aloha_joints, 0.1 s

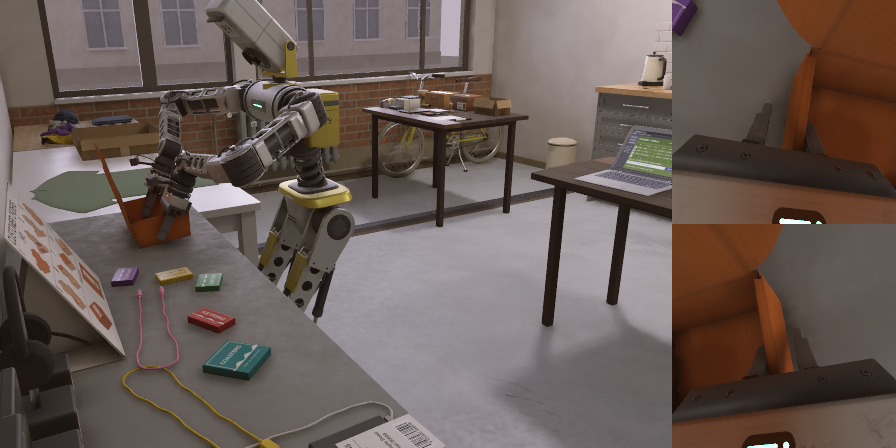R joints 85 46 -112 118 -137 61 -89, 453 -154 40, 48 8 -87, 0 -100 -9, 26. L joints 69 33 -94 113 39 -79 84, 454 88 39, 48 -1 -88, -3 -100 -1, 34. Torso joints 402. Base. Camera 713 1693 563, -43 -85 -31, -89 46 -2
[1.211, 0.582, -1.636, 1.969, 0.683, -1.383, 1.468, 0.31, 1.485, 0.805, -1.958, 2.064, -2.387, 1.060, -1.561, 0.24, 0.402, 0.000, 0.000, 0.000]

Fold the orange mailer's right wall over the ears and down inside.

[1.177, 0.579, -1.657, 1.940, 0.638, -1.354, 1.471, 0.30, 1.445, 0.800, -1.970, 2.034, -2.429, 1.030, -1.553, 0.23, 0.402, 0.000, 0.000, 0.000]
